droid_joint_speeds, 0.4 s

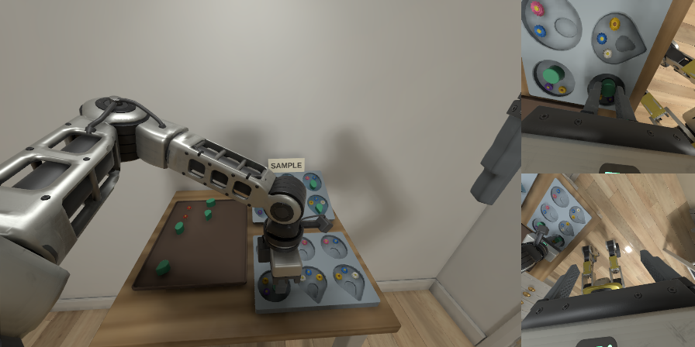R joints 140 37 -102 102 -47 101 -115, 344 -138 333, 0 0 -100, 0 -100 0, 110. L joints 104 35 -115 119 93 -70 20, 363 116 35, -1 0 -100, -86 -51 0, 25. Torso joints 331. Base. Camera 121 40 430, 78 39 -49, 44 -90 0

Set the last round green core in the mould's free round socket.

[0.00, 0.00, 0.00, 0.00, 0.00, 0.00, 0.00, 0.00, -0.02, -0.01, -0.02, -0.01, -0.03, 0.03, 0.00, 0.82, 0.001, 0.000, 0.000, 0.000]
